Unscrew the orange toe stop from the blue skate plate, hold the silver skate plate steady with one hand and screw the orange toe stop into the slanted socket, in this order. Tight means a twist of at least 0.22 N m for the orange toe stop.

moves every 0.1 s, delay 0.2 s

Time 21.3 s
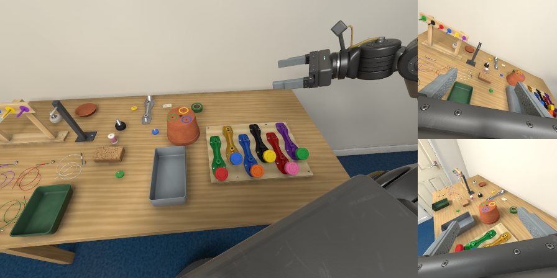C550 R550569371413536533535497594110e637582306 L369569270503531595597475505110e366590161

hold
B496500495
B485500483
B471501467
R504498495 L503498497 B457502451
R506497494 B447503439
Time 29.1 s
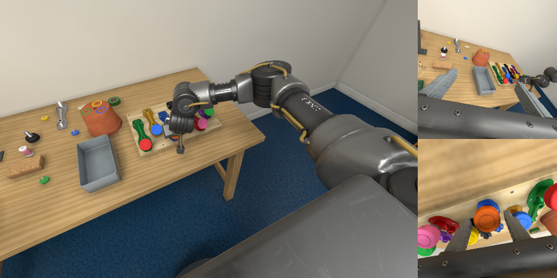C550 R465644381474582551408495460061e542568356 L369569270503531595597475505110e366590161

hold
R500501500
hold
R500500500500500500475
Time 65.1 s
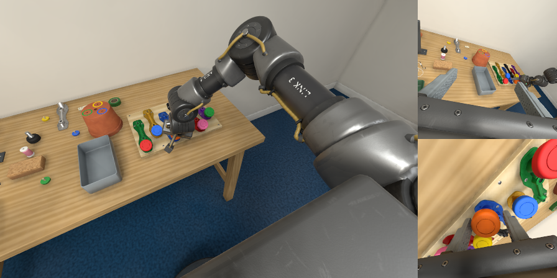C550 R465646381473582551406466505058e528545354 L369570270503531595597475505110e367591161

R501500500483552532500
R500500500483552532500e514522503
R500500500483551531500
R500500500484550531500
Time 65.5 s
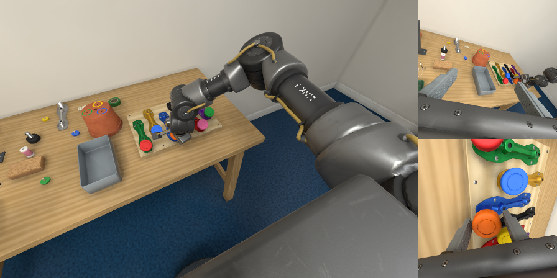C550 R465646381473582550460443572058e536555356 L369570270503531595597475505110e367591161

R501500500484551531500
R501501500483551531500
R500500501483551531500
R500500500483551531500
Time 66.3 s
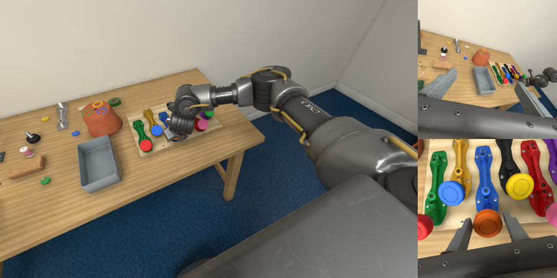C550 R465646381473582550591504542058e544573355 L369570270503531595597475505110e367591161

R500501500483551532500
R500501500483551531500
R500500500483551531500e501520493
R500500500484550531500
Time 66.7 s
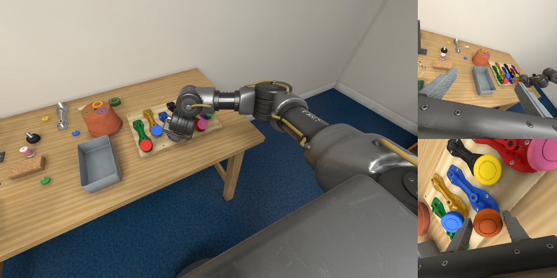C550 R465646381473582550584546471058e546583353 L369570270503531595597475505110e367591161

R500500500484551531500
R500500500483551531500
R499499500483551531500
R500500500483551531500
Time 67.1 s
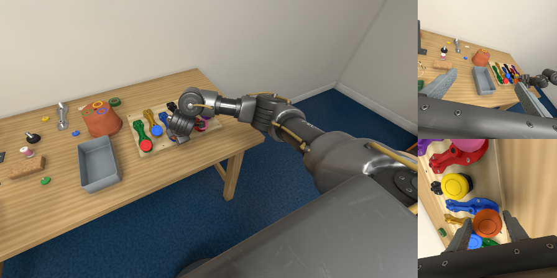C550 R465646381473582550522556421058e546591350 L369570270503531595597475505110e367591161

R500500500483551531500
R500500500484551531500
R500500500484551531500e496521487
R500501499483551531500
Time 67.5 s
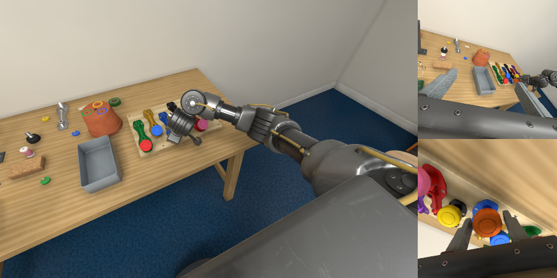C550 R465646381473582550446531421058e545600345 L369570270503531595597475505110e367591161

R500500500487541525500
R500500500493523514500
hold
hold
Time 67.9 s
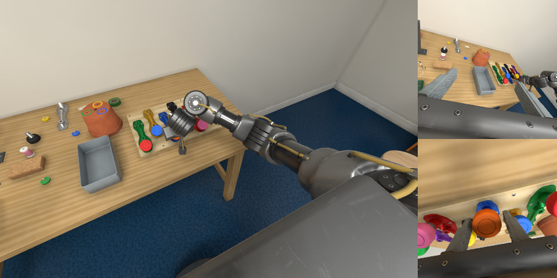C550 R465646381473582550409495460058e543607340 L369570270503531595597475505110e367591161

R501500500500500500478
R501500500
hold
hold
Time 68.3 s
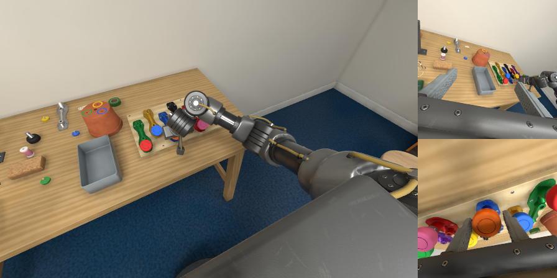C550 R465646381473582551408494461055e543607340 L369570270503531595597475505110e367591161

hold
hold
R499500499503489494500
R499500499509471483500
R499500499514456473500
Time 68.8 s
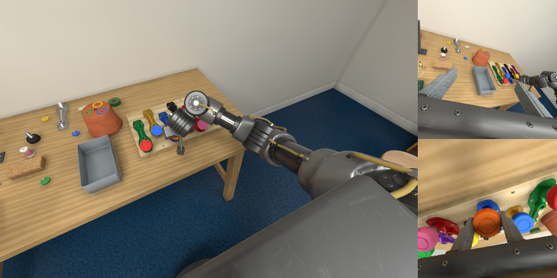C550 R465646381473582551408494461047e543607340 L369570270503531595597475505110e367591161

R500500499516450469500
R500500499517449469500
R500500500517449469500
R500500500517449469500
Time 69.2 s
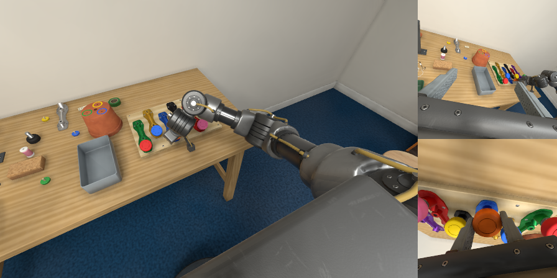C550 R465646381473582551449533420047e545599346 L369570270503531595597475505110e367591161

R500500500517449469500
R500500500516449469500e501474512
R500500500517449469500
R500499500517449469500
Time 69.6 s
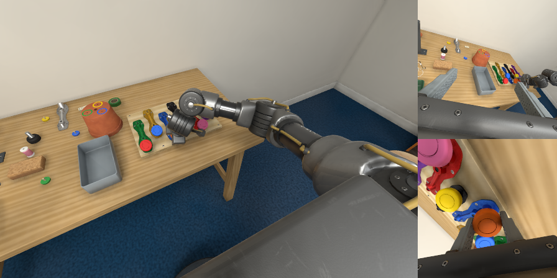C550 R465646381473582551516556419047e546592349 L369570270503531595597475505110e367591161

R500499500517448468500
R500499500517448468500
R499499501517449469500
R499499501516449469500
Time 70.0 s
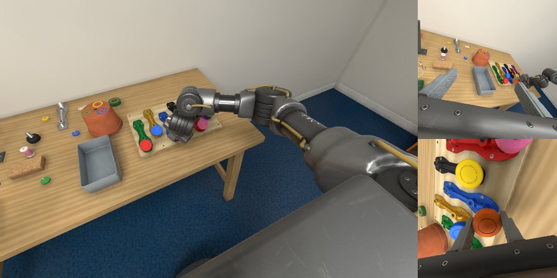C550 R465646381473582551586544475047e545580354 L369570270503531595597475505110e367591161

R499499501517449469500
R499499501517448469500e493474504
R499499501517449469500
R499499501517449468500
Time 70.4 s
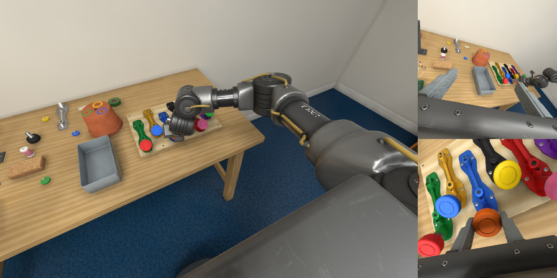C550 R465646381473582551590503544047e543572356 L369570270503531595597475505110e367591161

R499499500516449469500
R499499500517449469500
R498499500517449469500
R498499500517449469500
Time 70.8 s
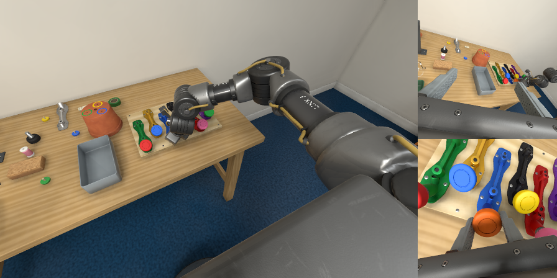C550 R465646381473582551544464582047e541565357 L369570270503531595597475505110e367591161

R498499500517449469500
R498499500517449468500e483475497
R498499500517448468500
R499499500517448468500
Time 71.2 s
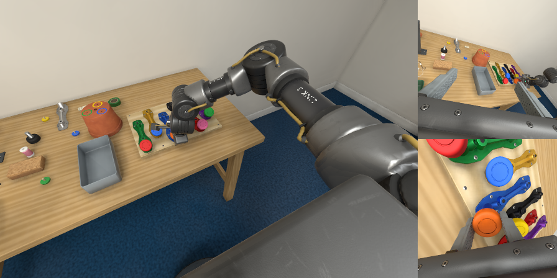C550 R465646381473582551457443570047e535554356 L369570270503531595597475505110e367591161

R499500500517448468500
R499500500513460475500
R499500500507478487500
hold
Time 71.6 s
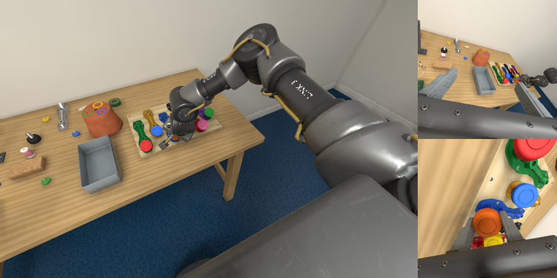C550 R465647381473582551407464509047e529546354 L369571270503531595597475505110e367592161

hold
R499500500500500500500
hold
hold
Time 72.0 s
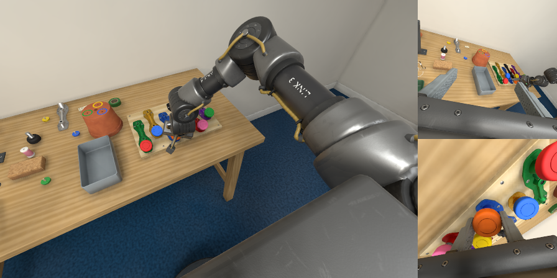C550 R465647381473582551404471497047e528545354 L369571270503531595597475505110e367592161

R499500500500500500511
hold
hold
hold
R500500499499503502500
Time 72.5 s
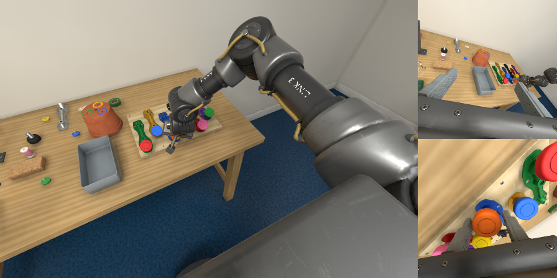C550 R465647381473582551404471496058e528545354 L369571270503531595597475505110e368592161

R500500499494519512500
R501500499488537523500
R501501500484548530500
R501500500483551531500e515521505
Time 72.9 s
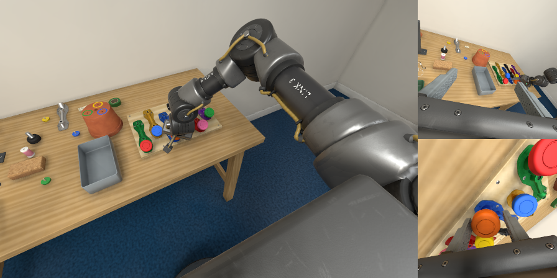C550 R465646381473582551408462512058e529546354 L369571270503531595597475505110e368592161

R501500500483551531500
R500500500483551531500
R500500500483551532500
R500500501484551532500
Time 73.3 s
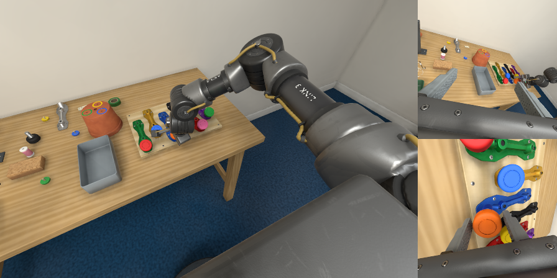C550 R465646381473582550469443576058e536556356 L369570270503531595597475505110e367591161

R501500501484551531500
R500500500483551531500
R500500500483550531500e508521498
R499500500484550531500
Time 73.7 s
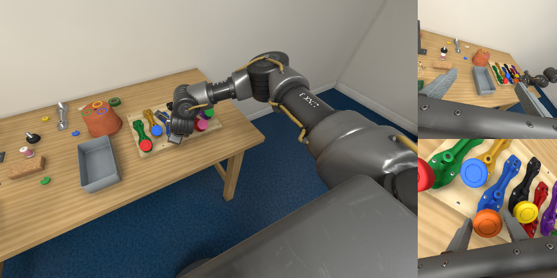C550 R465646381473582550547466581058e541565356 L369570270503531595597475505110e367591161

R500500500484552532500
R500501499483551531500
R500501500483551531500
R500500500483551531500
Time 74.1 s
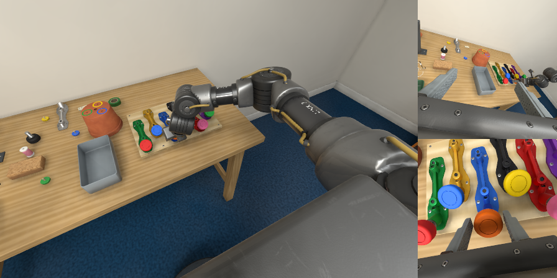C550 R465646381473582551591505541058e543572356 L369570270503531595597475505110e367591161

R500500500483551532500
R500500500483551532500e504520494
R501500500484551531500
R500500500484551531500
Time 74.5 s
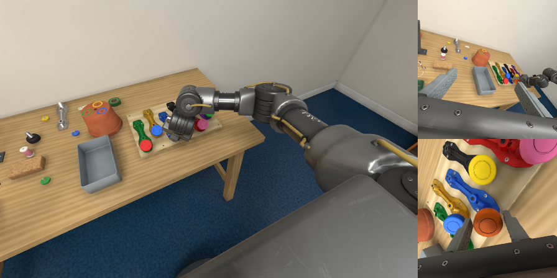C550 R465646381472582550584546472058e545581353 L369570270503531595597475505110e367591161

R500500499483551531500
R499500500483551531500
R500500500483551531500
R500501500483551531500
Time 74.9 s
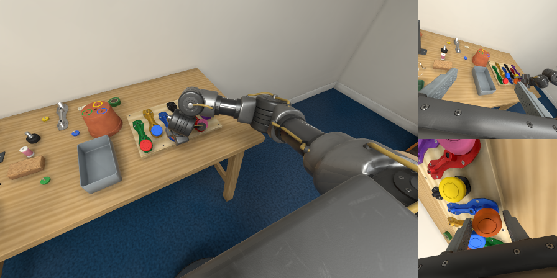C550 R465646381473582550523556421058e546589350 L369570270503531595597475505110e367591161

R501500500483551531500
R500500500483551532500
R500500500484551531500
R500500500485548529500e495519487
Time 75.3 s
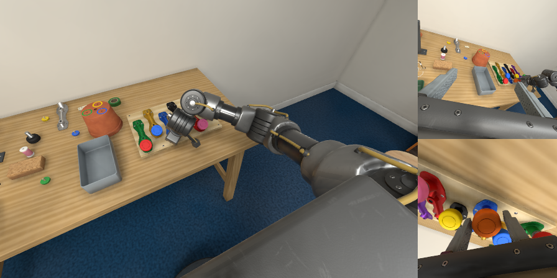C550 R465646381473582550446530421058e545598346 L369570270503531595597475505110e367591161

R500500500490532520500
R500500500495515509500
hold
R500499500500500500478
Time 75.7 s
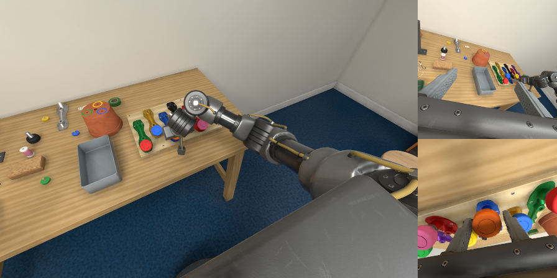C550 R465646381473582550408494460058e544606341 L369570270503531595597475505110e367591161

hold
hold
hold
R499500499501497498500
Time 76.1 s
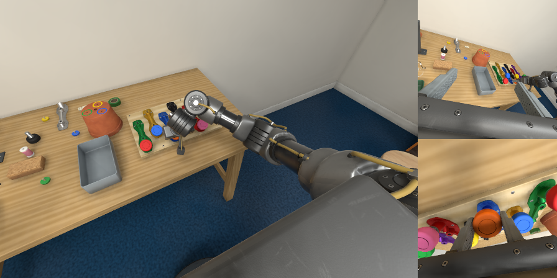C550 R465646381473582550408494460047e543606341 L369570270503531595597475505110e367591161

R499500499506481488500
R499500499512463478500
R499500499516451470500
R499500499517449469500
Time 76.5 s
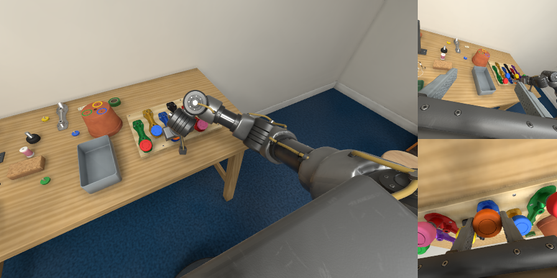C550 R465646381473582551420510441047e544603343 L369570270503531595597475505110e367591161

R499500499517448468500
R499499499517448469500
R499499499517448469500
R499500499517448469500
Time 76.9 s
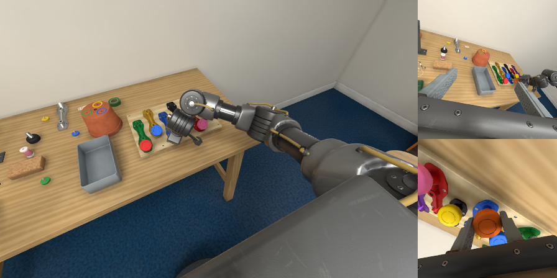C550 R465646381473582551476545414047e545597347 L369570270503531595597475505110e367591161

R499500499517448469500
R499500499517449469500e499474510
R499500499516449469500
R499500499516449469500
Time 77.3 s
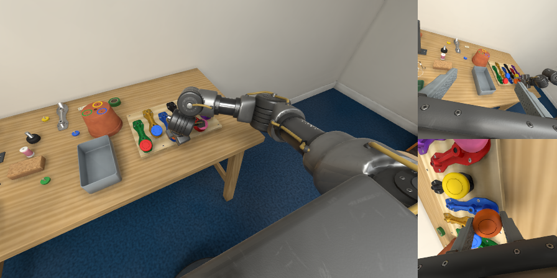C550 R465646381473582551553557437047e545588351 L369570270503531595597475505110e367591161

R499500499516449469500
R499500499517448468500
R499500499517448468500
R499500499516449469500
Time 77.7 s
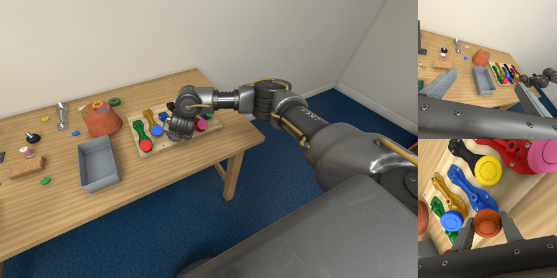C550 R465646381473582551595531501047e545579354 L369570270503531595597475505110e367591161

R499500499516449469500
R499500499516449468500
R499500499517448468500
R499500499516448468500e489472502
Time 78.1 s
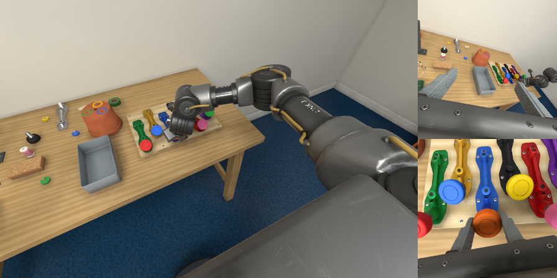C550 R465646381473582551575485564047e543570356 L369570270503531595597475505110e367591161

R499500499516449468500
R499500499517449468500
R499500499516449469500
R499500499517449468500
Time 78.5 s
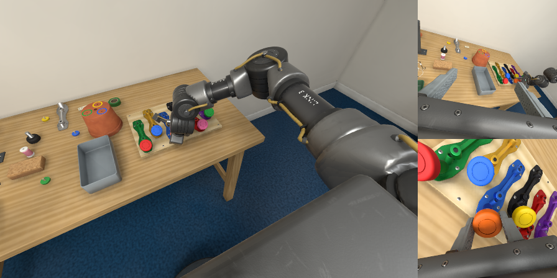C550 R465646381473582551505449586047e539561357 L369570270503531595597475505110e367591161

R499499499517449468500
R499499500517449468500
R499499500517449468500
R499499500516452471500
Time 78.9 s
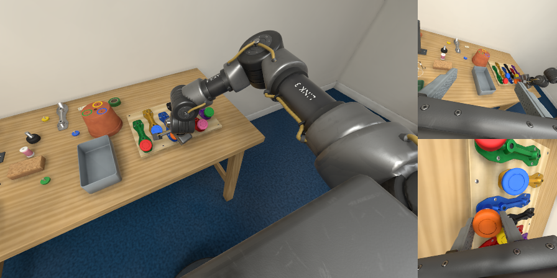C550 R465646381473582551432446550047e534552356 L369570270503531595597475505110e367591161

R499499500511468480500
hold
hold
hold
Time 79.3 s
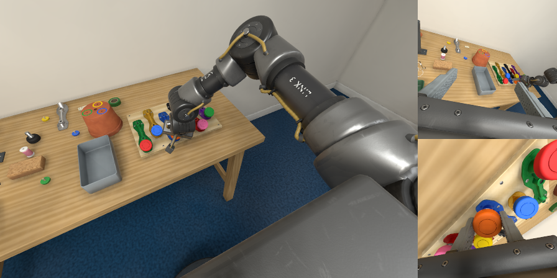C550 R465646381473582550404471496047e528544354 L369570270503531595597475505110e367591161

hold
R499499500500500500511
hold
hold
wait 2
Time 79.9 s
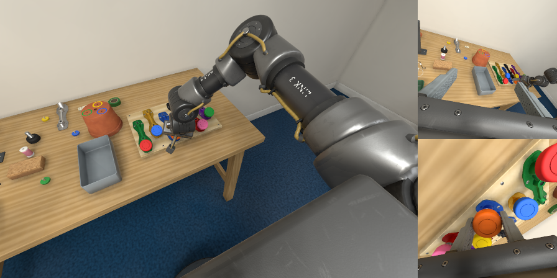C550 R465646381473582550404471496058e528544354 L369570270503531595597475505110e367591161

hold
R501500500497511507500
R501500500491529518500
R501501500485544527500
R500501500483550531500
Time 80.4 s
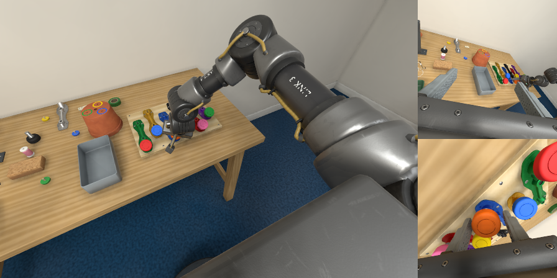C550 R465645381473582551406466505058e530546354 L369570270503531595597475505110e367591161

R500500500483551531500
R500500500483550531500e513520502
R500500500483551532500
R500500500484551531500
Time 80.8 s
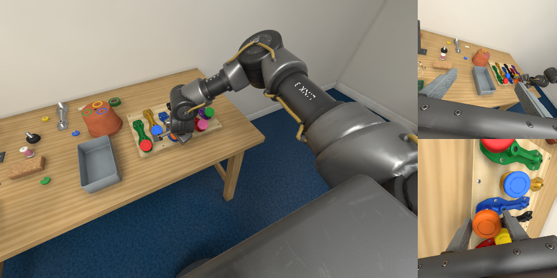C550 R465646381473582550442444560058e534553356 L369570270503531595597475505110e367591161

R501500500484551531500
R500500500483551531500
R500501500483551532500
R500500500484551531500
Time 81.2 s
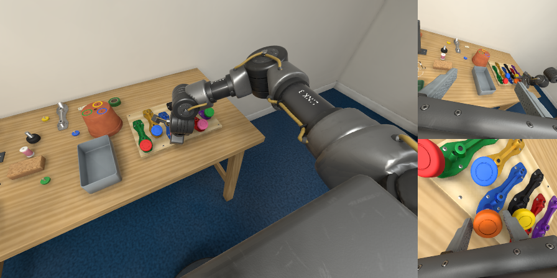C550 R465646381473582550528457586058e541564356 L369570270503531595597475505110e367591161

R501500500484551531500
R500500500483551532500
R500501500483550531500e505520496
R500500500483551531500
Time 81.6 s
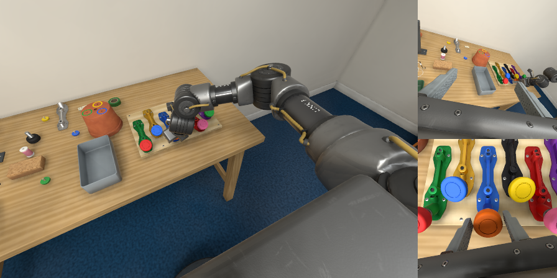C550 R465646381473582551587498549058e544573355 L369570270503531595597475505110e367591161

R500500500483552531500
R500500500484551531500
R500500500483551532500
R500500500483551532500
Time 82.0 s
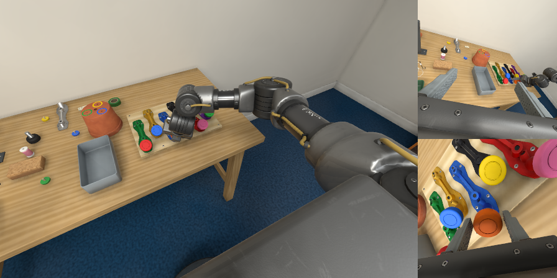C550 R465646381473582550592537490058e545579354 L369570270503531595597475505110e367591161

R500500500483552531500
R499500500484551531500
R499500500484551531500
R501501500483551531500e499520490
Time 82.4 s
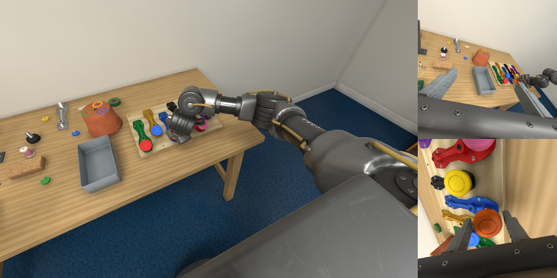C550 R465646381473582550532557424058e545590350 L369570270503531595597475505110e367591161

R501500500483550531500
R500500500483551531500e499511495
R500500499483551531500e499504498
R499499500483552531500e499501500
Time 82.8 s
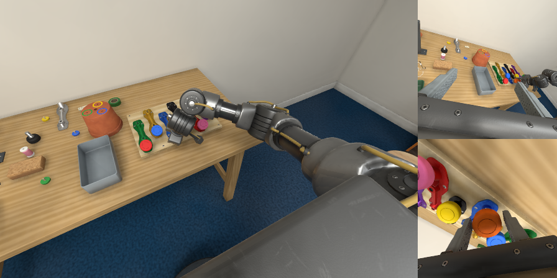C550 R465646381473582550455535418058e545598346 L369570270503531595597475505110e367591161

R500500500487541525500e501499501
R500500500493523514500
hold
hold
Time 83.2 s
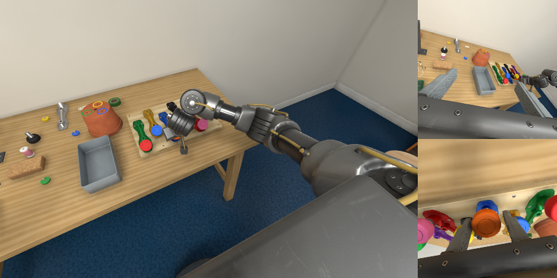C550 R465646381473582551409496458058e545597347 L369570270503531595597474505110e367591161

R500500500500499500478
hold
hold
hold
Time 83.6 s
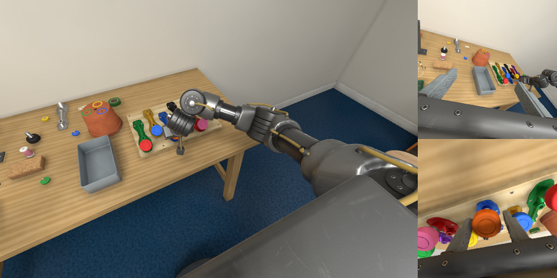C550 R465646381473582551408494460049e546597347 L369570270503531595597475505110e367591161

R499500499503490494500
R499500499509471483500
R499500499514456473500
R499500499517449469500
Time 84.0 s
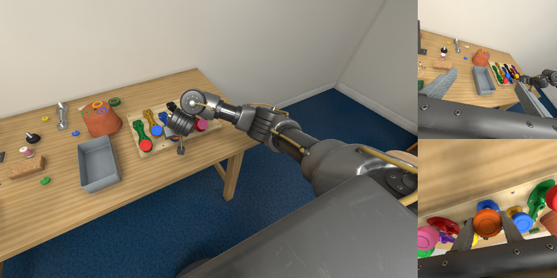C550 R465646381473582551410497457047e545597347 L369570270503531595597475505110e367591161

R499500499517449469500e501475511
R499500499517449469500
R499500499517449469500
R499500499517448469500
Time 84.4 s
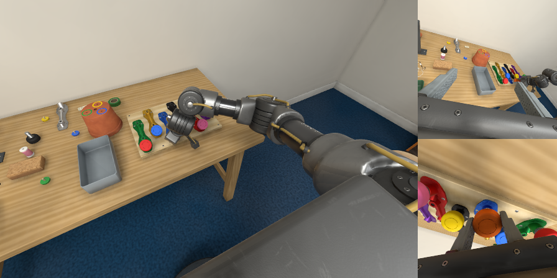C550 R465646381473582551466541415047e545587352 L369570270503531595597475505110e367591161

R499500500517448468500
R499500500517448468500
R499500500517448469500
R499500500516449469500e494475505
